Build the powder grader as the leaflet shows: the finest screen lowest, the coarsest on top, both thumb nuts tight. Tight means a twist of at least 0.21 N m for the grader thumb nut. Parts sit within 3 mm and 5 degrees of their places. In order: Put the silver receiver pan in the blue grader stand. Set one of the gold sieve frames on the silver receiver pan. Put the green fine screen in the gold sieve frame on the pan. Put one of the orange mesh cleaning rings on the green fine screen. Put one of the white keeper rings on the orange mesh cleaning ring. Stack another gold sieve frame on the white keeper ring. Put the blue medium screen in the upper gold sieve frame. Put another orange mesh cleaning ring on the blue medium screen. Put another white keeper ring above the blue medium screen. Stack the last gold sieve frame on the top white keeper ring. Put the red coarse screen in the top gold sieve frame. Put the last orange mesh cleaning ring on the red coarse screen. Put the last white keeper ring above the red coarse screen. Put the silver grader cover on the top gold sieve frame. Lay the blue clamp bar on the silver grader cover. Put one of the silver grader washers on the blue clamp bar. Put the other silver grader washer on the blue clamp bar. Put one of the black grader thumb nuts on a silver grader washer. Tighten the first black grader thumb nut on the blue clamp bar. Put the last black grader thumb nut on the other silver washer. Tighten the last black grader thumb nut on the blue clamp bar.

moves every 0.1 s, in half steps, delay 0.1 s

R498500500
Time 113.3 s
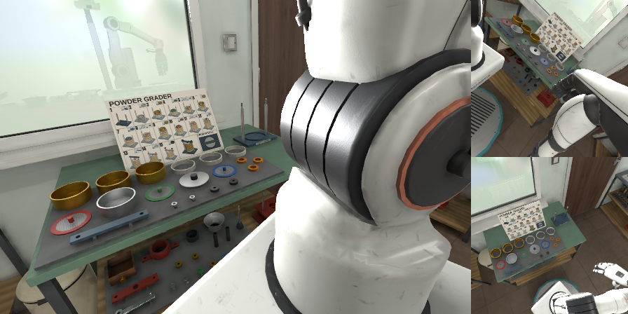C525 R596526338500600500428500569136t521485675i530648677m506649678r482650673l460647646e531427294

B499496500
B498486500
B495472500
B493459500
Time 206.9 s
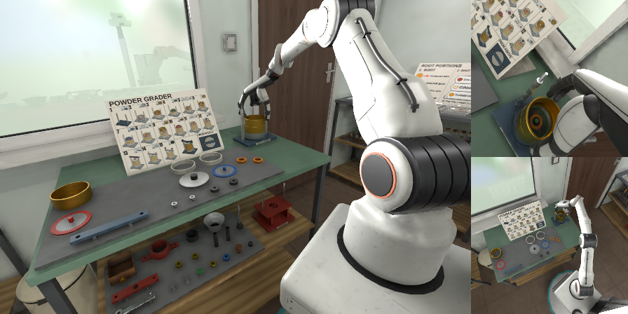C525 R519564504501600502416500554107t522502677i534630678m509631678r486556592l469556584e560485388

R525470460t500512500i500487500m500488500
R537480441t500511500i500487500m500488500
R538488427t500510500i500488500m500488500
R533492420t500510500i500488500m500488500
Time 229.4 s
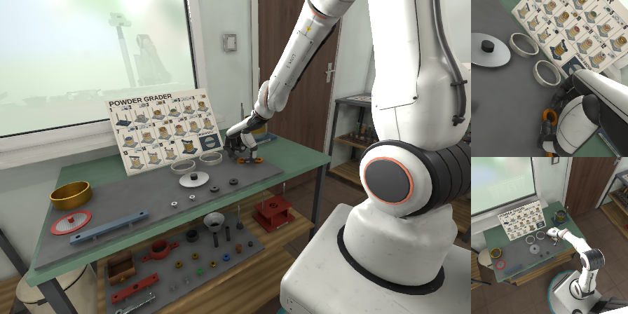C525 R499593439502600502421500561015t524539655i525590657m509561600r486557590l470557580e556461350

R500480498m500500496r500501496l500501497
R502474498m500500496r500501496l500500497
R502474500m500500496r499501496l500501497
R500478500m500500496r499501496l500501497
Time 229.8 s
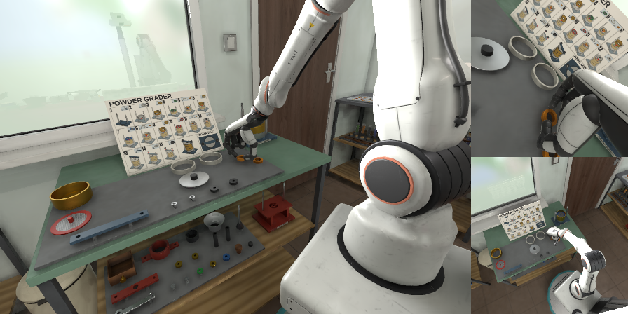C525 R499590439502600503421500561015t524539655i525590657m509561595r486557584l470558576e557460348

R500488500
Rm500502498r500502498l500501498
hold
R500498498
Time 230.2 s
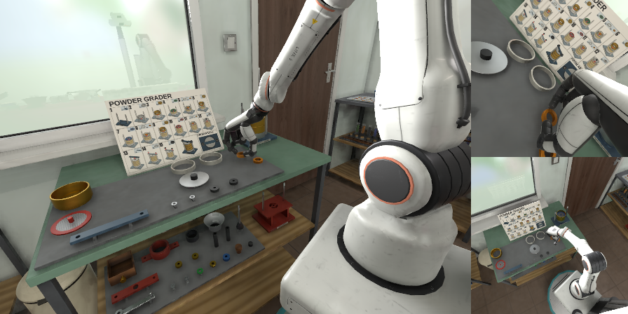C525 R499587439502600502421500561016t524539655i525590657m509563590r486559580l469560573e557460346

Rm500501499r499502499
R502496500
R505486508
R510472519
R519456538500502500500
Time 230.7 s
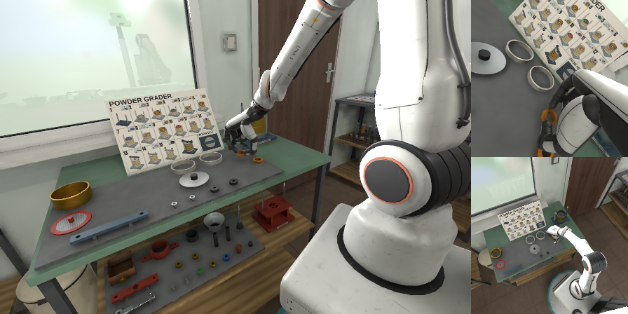C525 R500585440502600503421500561016t524539655i525590657m509564589r485561579l469560572e557460346

R530444555
R537436567500504500500
R536436569
R536434571500504500500
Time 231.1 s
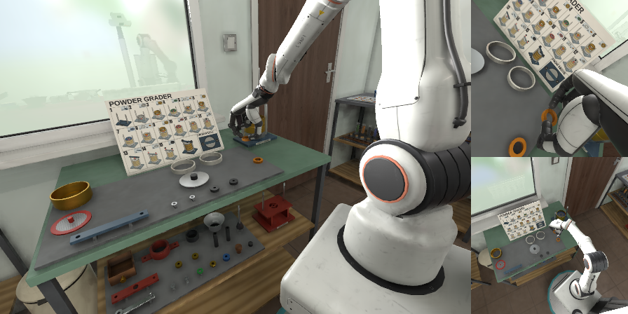C525 R506573453502600503422500563016t524539655i525590657m509564589r485561579l469560572e559460347

R536436571
R538434571500504500500
R536436569
R536438573500504500500
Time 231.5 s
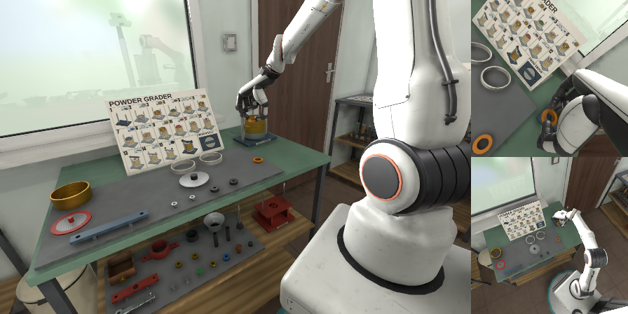C525 R514558468501600502424500565016t524539655i525590657m509564589r485561579l469560572e560462353

R534444577502504500500
R527464583502504500500
R519488586
R507520581502502500500
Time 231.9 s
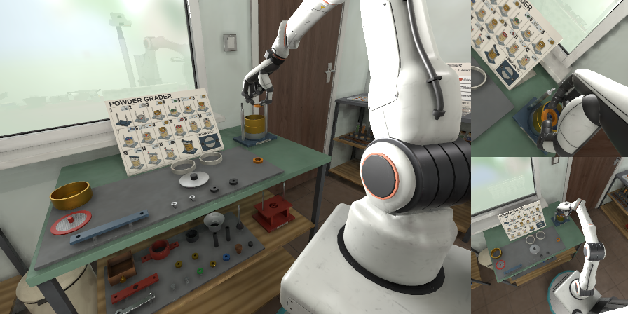C525 R521549486501600502425500566016t524539655i525590657m509564589r485561579l469560572e561467364

R497544566502502500500
R486558551
R481562539
R482552525
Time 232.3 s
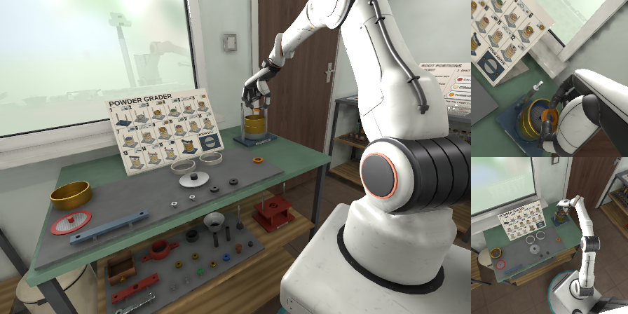C525 R520558500502600501426501567016t524539655i525590657m509564589r485561579l469560572e560477380

R487536513
R494514505
hold
hold
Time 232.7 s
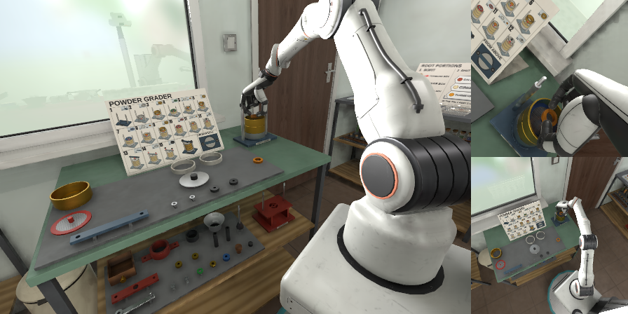C525 R518565504502600501426500567016t524539655i525590657m509564589r485561579l469560572e558481384

R500498498
hold
R500502498502502500500
R498504498
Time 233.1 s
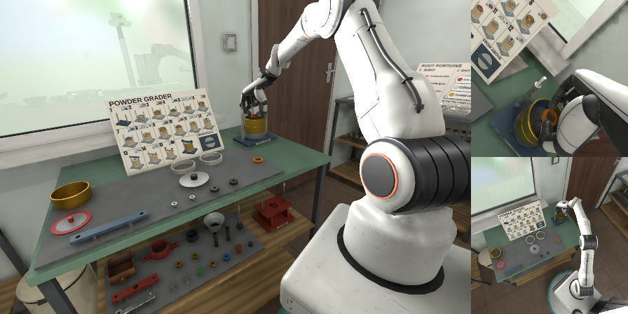C525 R518565504501600502426500567016t524539655i525590657m509564589r485561579l469560572e558481384

R498506496
R500508498
R500506498
R500504498
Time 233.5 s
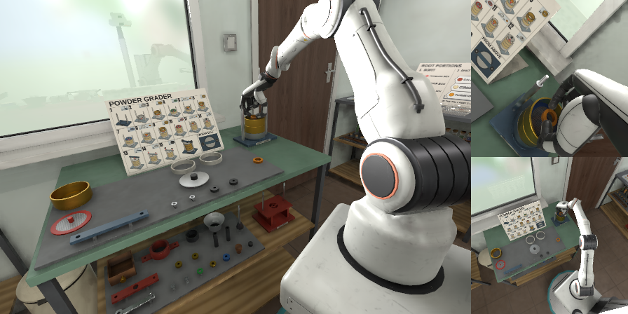C525 R518567504501600503427499568016t524539655i525590657m509564589r485561579l469560572e558481384

hold
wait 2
Rt500503499i500497499
Rt500501500i500499500
Rt500499500i500501500
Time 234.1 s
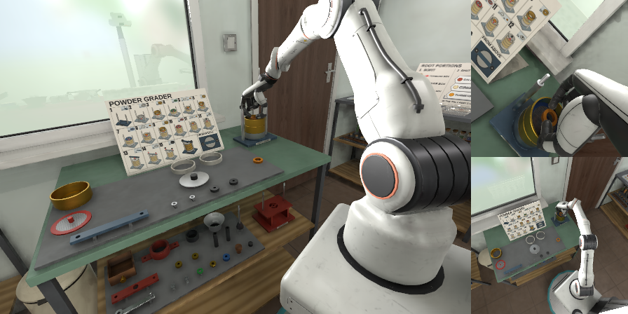C525 R518568504501600503427499568016t524539655i525590657m509564589r485561579l469560572e558481384

Rt500498500i500502500
Rt500497500i500503500
Rt500498500i500504500m500498507r500499502l500500503
Rt500501500m500497510r500497509l501497507
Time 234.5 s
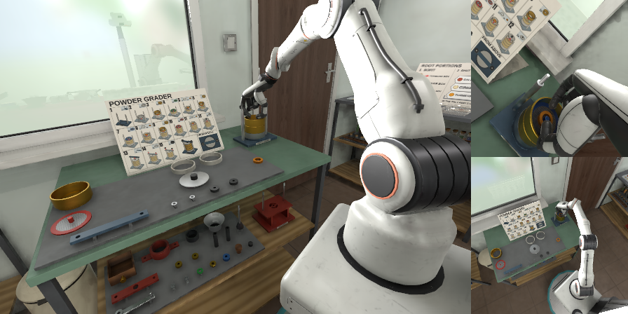C525 R518568504501600503427499568019t524537655i525592657m509564589r485561579l469560572e558481384

Rm500498511r500498506l502495506
Rm500500508l501498506
Rm500501506r501498505l500501504
Rl500501504
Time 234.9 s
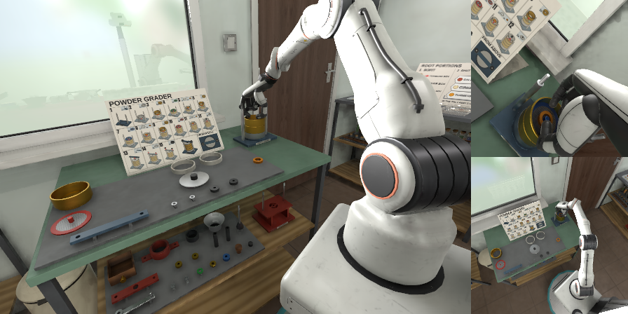C525 R518568504501600503427499568018t524538655i525595657m509561602r486558587l470556579e558481384

R500496498r500498504
R500488498r500500503
R500476498l501499501
R500466498r500501502
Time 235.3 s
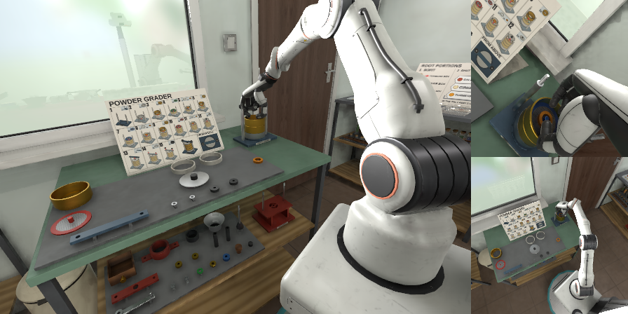C525 R517567504501600503427499568019t524538655i525595657m509562605r486556592l469557583e558481384

R502466496
R500476496
R500488498
hold
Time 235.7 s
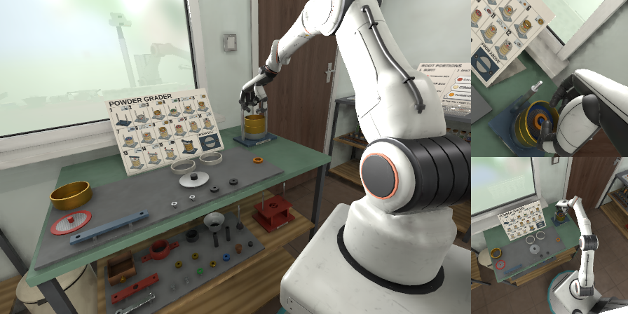C525 R518561504501600503427499568019t524538655i525595657m509562605r486557594l470556584e558480383

hold
hold
Rt500499501i499502502m500500501
Rt500491511i499513513m499501517
Rt500476521i501533521m498516546
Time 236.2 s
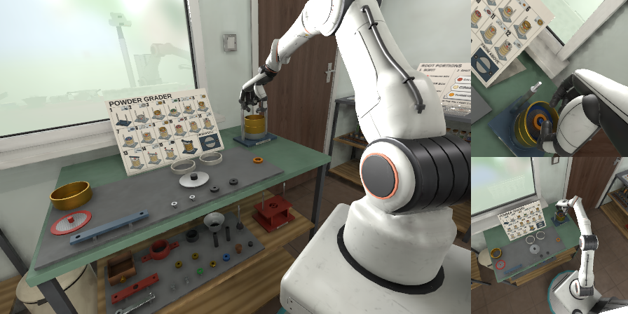C525 R518561504501600503427499568020t524537656i524597659m509562606r486557594l470556584e558480383

Rt501458518i504544515m499558565
Rt499462509i509535505m501575551
Rt497472499i504517499m502558521
Ri505506499m501530501
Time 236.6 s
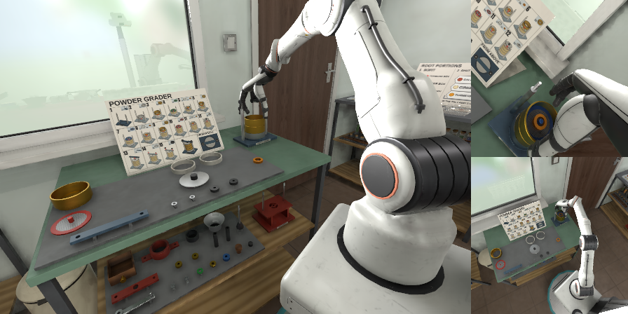C525 R518561504501600503427499568122t524493677i530646677m508627678r486557594l470556584e558480383

Rm501515499
Rm500509500
Ri501500500
hold
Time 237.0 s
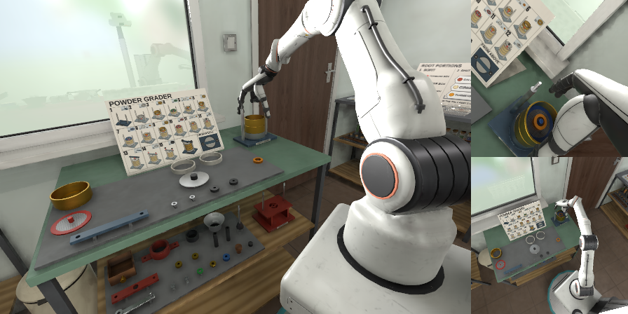C525 R518561504501600503427499568136t521484675i534649677m509649678r486557594l470556584e558480383

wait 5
R498480496t500507502i500496501m500498500
R495462492t500513502i500490501m500492500
R478450472t500516501i500486500m500488500
R460452453500498502500t500512500i500489500m500488500
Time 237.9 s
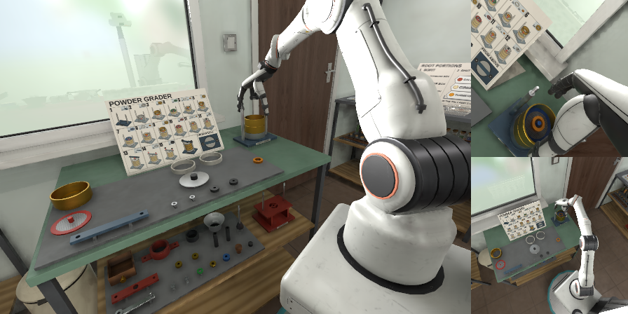C525 R517556503501600503427499568126t521494677i533640678m509643678r486557594l470556584e558479382

R443470433500496500500t500500499i501500500m500496500
R436494423498496500500t500504500i500497500m500496500r500501499
R432508418496496500500t500503500i500497500r500501500
R432510418498496500500i500496500m500495500
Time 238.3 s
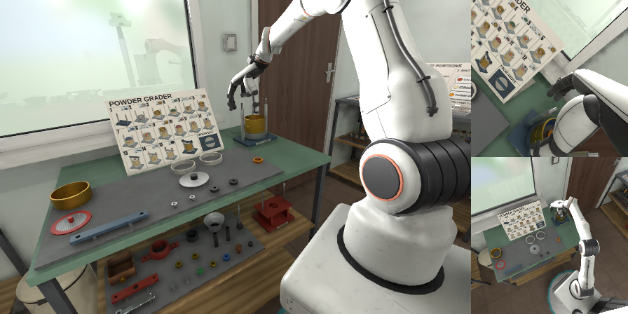C525 R504552488501600503425499566110t522502677i534632678m509634678r486557593l470556584e556472372

R432508418498496502500t500502500m500499500
R432510418498496502500t500506500i500497500m500497500r499500498l500500499
R436516421498496500500t500501500i500499500m500499500r499500500l500500501
R434524420498496500500t500498500i500499500m500498500l500500501
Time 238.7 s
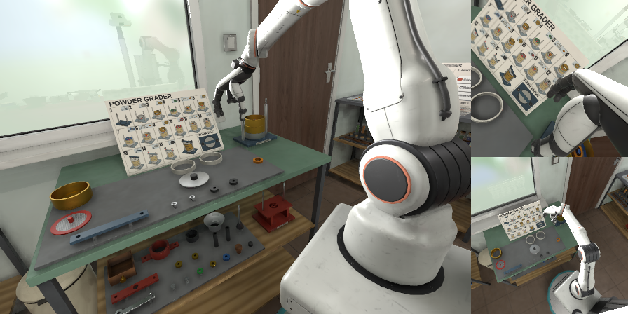C525 R489555471500600502423499564101t522507677i534629678m509631678r486557593l470556584e553466361

R440534427498496502500r500500501
R445546431
R454556444498498502500
R460562451
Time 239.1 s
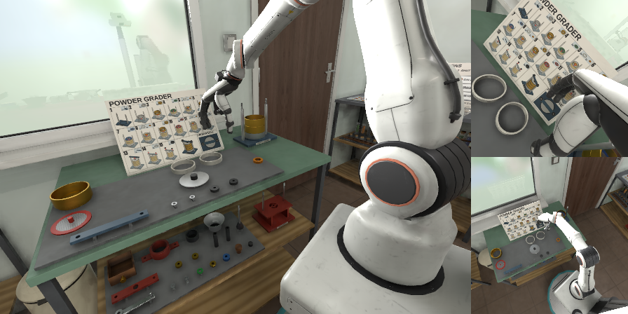C525 R476564455500600501422500563104t521504677i534629678m509630678r486557594l470556585e550464354

R469566461
R477568466
R486554477
R491536485500498500500
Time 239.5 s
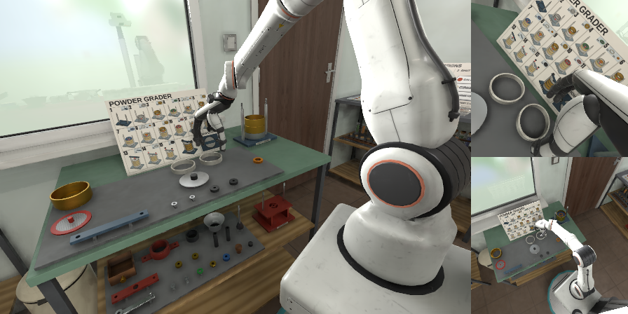C525 R469579448500600500422500562104t521504677i534629678m509630678r486557594l470556585e547465355

R497516494
hold
hold
hold
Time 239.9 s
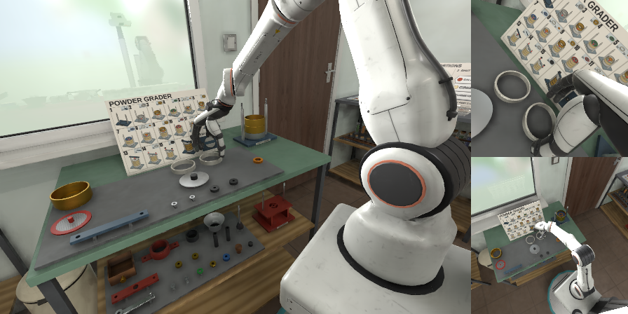C525 R468582446500600500421500562104t521504677i534629678m509630678r486557594l470556585e545466356

hold
hold
R502498500
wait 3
R502510498
R502522498
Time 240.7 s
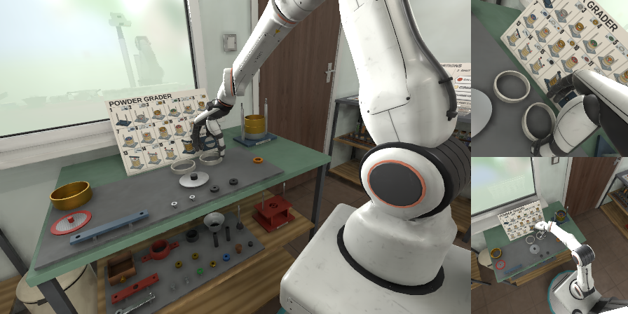C525 R468582447500600500421500562104t521504677i534629678m509630678r486557594l470556585e545466356

R502526498
R502522498
R502512498
hold
